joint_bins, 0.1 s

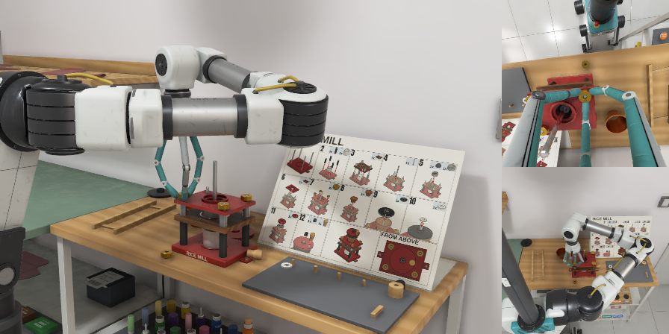R joints 93 54 -76 123 -85 103 -160, 386 -173 139, 2 -4 -100, 65 76 -2, 19, tips 0 -15 199, 14 7 199, -14 9 199. Torso joints 326. Base. Camera -531 -906 471, 83 50 -22, 52 -85 2

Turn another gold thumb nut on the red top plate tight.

129 128 127 128 128 127 170 7 128 128 128 128 128 128 128 128 128 128 128 128 128
